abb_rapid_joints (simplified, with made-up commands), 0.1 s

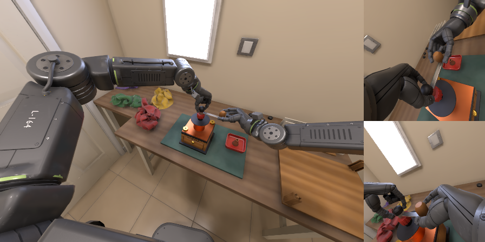R joints 120 47 -143 121 150 30 32, 545 -84 229, 22 91 -36, 97 -24 0, 18, tips 12 18 105, 13 61 105, 5 36 62, -8 34 56, -18 33 50. L joints 109 26 -107 90 99 -46 13, 566 0 234, -1 1 -100, -63 78 1, 16, tips 14 -18 104, 13 -57 105, 6 -37 54, -7 -34 49, -18 -34 44. Torso joints 703. Base. Camera 135 14 576, 70 13 -70, 18 -98 0
T_ROB_R: MoveAbsJ [119.5,46.9,-143.4,120.7,149.7,30.3,32.1], v10, fine, tool0;
T_ROB_R: g_MoveTo 17.8;
T_ROB_R: Set_thumb [12.3,18.2,104.6];
T_ROB_R: Set_index [13.0,61.1,105.3];
T_ROB_R: Set_middle [5.1,36.1,62.4];
T_ROB_R: Set_ring [-8.2,34.1,55.6];
T_ROB_R: Set_little [-18.3,33.1,50.1];
T_ROB_L: MoveAbsJ [108.9,26.0,-107.3,90.3,99.3,-45.5,12.8], v10, fine, tool0;
T_ROB_L: g_MoveTo 16.4;
T_ROB_L: Set_thumb [13.6,-17.7,104.5];
T_ROB_L: Set_index [12.9,-56.5,105.3];
T_ROB_L: Set_middle [5.7,-36.8,53.6];
T_ROB_L: Set_ring [-7.4,-33.5,48.7];
T_ROB_L: Set_little [-18.1,-33.8,43.8];
Set_torso [703.0];
Set_base [0.0,0.0,0.0];

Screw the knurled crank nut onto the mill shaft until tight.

T_ROB_R: MoveAbsJ [119.4,46.9,-143.4,120.6,149.7,30.3,32.2], v10, fine, tool0;
T_ROB_R: Set_thumb [12.1,18.5,104.6];
T_ROB_R: Set_middle [5.8,36.2,62.0];
T_ROB_R: Set_ring [-9.0,34.1,55.6];
T_ROB_R: Set_little [-18.1,33.2,50.2];
T_ROB_L: MoveAbsJ [118.0,19.8,-116.9,96.5,80.8,-50.6,64.9], v400, fine, tool0;
T_ROB_L: g_MoveTo 21.9;
T_ROB_L: Set_thumb [12.6,-15.7,104.5];
T_ROB_L: Set_index [12.9,-63.0,105.5];
T_ROB_L: Set_middle [5.7,-36.8,58.6];
T_ROB_L: Set_ring [-8.4,-33.5,52.7];
T_ROB_L: Set_little [-18.1,-32.8,46.8];
Set_base [0.1,-0.1,0.0];
